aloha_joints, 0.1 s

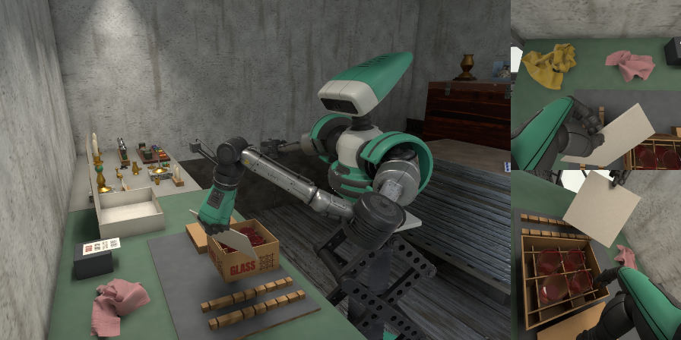R joints 69 47 -59 110 76 -72 0, 483 -85 161, -4 -4 -100, 56 83 -6, 87, tips 15 -4 124, 24 98 126, 6 97 125, -10 39 64, -22 40 58. L joints 82 51 -52 88 81 -100 82, 550 224 267, -22 -60 -77, -66 -50 57, 0, tips 16 -41 124, 23 -55 125, 6 -54 125, -9 -40 59, -21 -40 54. Torso joints 248. Base. Camera 610 1021 651, -19 -94 -29, -98 20 -2
[1.438, 0.883, -0.907, 1.544, 1.412, -1.742, 1.428, 0.00, 0.016, -0.041, 0.124, 0.023, -0.055, 0.125, 0.006, -0.054, 0.125, -0.009, -0.040, 0.059, -0.021, -0.040, 0.054, 1.212, 0.829, -1.027, 1.928, 1.334, -1.256, 0.005, 0.91, 0.015, -0.004, 0.124, 0.024, 0.098, 0.126, 0.006, 0.097, 0.125, -0.010, 0.039, 0.064, -0.022, 0.040, 0.058, 0.248, 0.000, 0.000, 0.000]

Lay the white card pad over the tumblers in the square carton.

[1.367, 0.915, -0.849, 1.580, 1.526, -1.726, 1.610, 0.00, 0.017, -0.057, 0.118, 0.022, -0.047, 0.122, 0.006, -0.046, 0.121, -0.010, -0.041, 0.058, -0.021, -0.041, 0.052, 1.244, 0.804, -1.021, 1.759, 1.376, -1.303, -0.123, 1.00, 0.015, -0.009, 0.124, 0.024, 0.103, 0.126, 0.006, 0.103, 0.125, -0.010, 0.039, 0.064, -0.021, 0.039, 0.059, 0.248, 0.000, 0.000, 0.000]
